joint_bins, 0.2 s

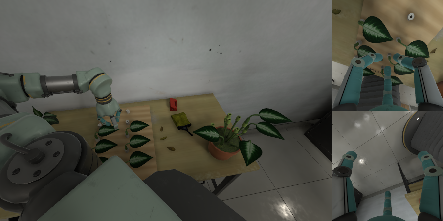R joints 78 98 -91 137 -127 95 110, 251 -430 200, 0 0 -100, 17 99 0, 142, tips 0 -82 147, 71 41 147, -71 41 147. L joints 90 103 -105 124 -128 95 8, 241 509 178, -3 2 -100, 97 24 -3, 29, tips 0 23 147, 20 -11 147, -19 -11 147. Torso joints 393. Base. Head 40 46. Camera 84 52 699, 53 44 -72, 64 -77 0

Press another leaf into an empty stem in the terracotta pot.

128 128 128 128 128 128 128 255 128 128 128 128 128 128 128 128 128 121 142 120 107 134 109 109 51 128 127 128 128 128 128 128 128 128 128 128 128 128 128 128
